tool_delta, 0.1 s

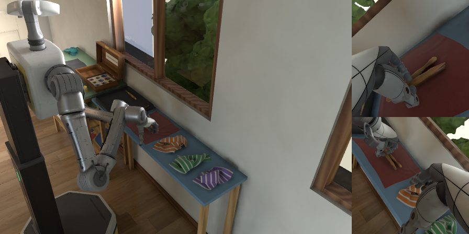R -129 1005 1305, -1 100 0, 45 0 90, 104, tips 9 -10 133, 25 112 135, 6 113 135, -11 113 131. L -164 1113 1552, 16 98 13, -77 20 -60, 1, tips 18 -39 123, 19 -64 123, 7 -48 69, -11 -45 62. Base. Camera 1137, 1 56 83, 100 -3 0

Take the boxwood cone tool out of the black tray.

R500500500500500500500t500500500i500500500m500500500r500500500 L500500500500500500499t499495498i500504498m500500500r500500500
